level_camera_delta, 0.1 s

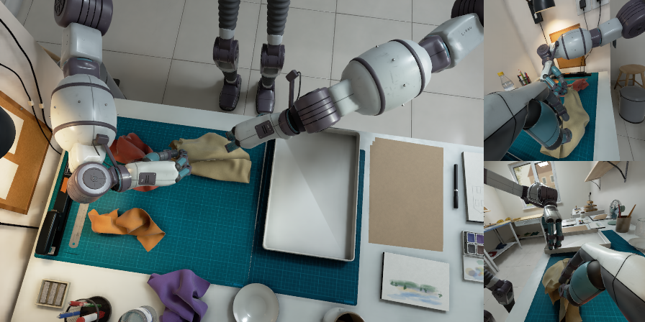R -172 940 303, 23 75 62, 95 -3 -32, 0, tips 22 51 151, 30 70 154, 6 69 153. L 7 916 349, -25 95 20, 88 13 46, 17, tips 21 -39 153, 30 -77 155, 6 -77 155. Base. Camera 1038, 1 96 29, 100 -1 0

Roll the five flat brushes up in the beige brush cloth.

R499505493502500500501t501505498i500494498m500499499 L502508513493487500504t500503500i500497500m500497500 B500500500
